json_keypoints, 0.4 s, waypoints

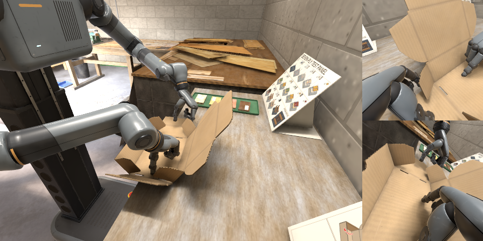R 464 -54 14, 1 1 -100, 34 94 1, 71, tips 17 -13 121, 29 105 124, 6 44 75, -13 40 67. L 469 159 45, -24 -38 -89, -96 21 17, 30, tips 17 -15 124, 26 -79 125, 6 -44 75, -13 -40 67. Base. Camera 633 -460 454, -22 82 -53, 96 26 0
{"right": {"points": [462.9, -55.2, 134.4, 448.1, -96.8, 13.9, 479.1, -11.2, 14.9], "thumb": [17.2, -13.3, 121.1], "index": [28.9, 104.8, 123.9], "middle": [5.6, 43.8, 75.1], "ring": [-13.1, 40.3, 66.6]}, "left": {"points": [498.0, 204.4, 152.1, 444.8, 163.9, 49.4, 492.9, 153.3, 40.8], "thumb": [17.0, -14.9, 123.9], "index": [26.4, -78.9, 125.3], "middle": [5.6, -44.1, 75.0], "ring": [-13.1, -40.3, 66.9]}, "base": [0.0, 0.0, 0.000]}

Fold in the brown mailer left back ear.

{"right": {"points": [462.3, -57.1, 128.4, 449.9, -90.6, 7.7, 476.0, -18.9, 9.2], "thumb": [17.9, -7.4, 122.4], "index": [28.9, 102.5, 124.9], "middle": [5.6, 43.8, 74.4], "ring": [-13.1, 40.2, 66.4]}, "left": {"points": [472.9, 147.2, 163.4, 432.7, 102.4, 56.7, 481.0, 95.1, 52.9], "thumb": [17.0, -14.9, 124.0], "index": [26.4, -76.4, 124.3], "ring": [-13.1, -39.5, 67.0]}}
